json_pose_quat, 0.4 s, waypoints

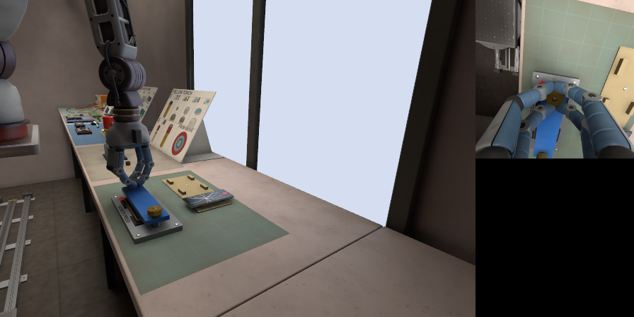R 530 -251 54, 0 0 -100, 98 18 0, 0, tips 19 -7 145, 18 5 145, -18 7 145, -18 -5 145. Base. Camera 375 -896 290, 58 77 -27, 81 -59 3
{"arm": {"position": [0.530, -0.251, 0.054], "rotation": [0.001, -0.640, -0.768, 0.000], "gripper": 0.000, "thumb": [0.019, -0.007, 0.145], "index": [0.018, 0.005, 0.145], "middle": [-0.018, 0.007, 0.145], "ring": [-0.018, -0.005, 0.145]}, "base": [0.000, 0.000, 0.000]}

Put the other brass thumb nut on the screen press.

{"arm": {"rotation": [0.001, -0.929, -0.371, 0.000], "thumb": [0.019, 0.000, 0.142], "index": [0.018, -0.004, 0.140], "middle": [-0.018, -0.003, 0.140], "ring": [-0.018, 0.005, 0.140]}}
